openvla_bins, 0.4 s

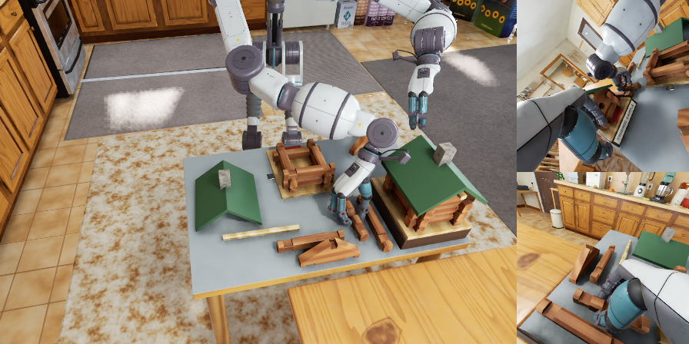R 277 128 1011, 21 87 45, -95 29 -11, 23, tips 21 37 154, 30 80 155, 6 80 155. L 501 -163 1104, 14 89 43, 40 -44 80, 36, tips 22 -30 153, 30 -86 154, 5 -86 154. Base. Camera 823, 0 -72 -69

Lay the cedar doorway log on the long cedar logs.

127 110 113 128 127 127 10 130 144 123 127 119 125 128 123 126 128 128 128 128 128 128 77 128 128 128 128 128 128 128 128 128 128 128 128
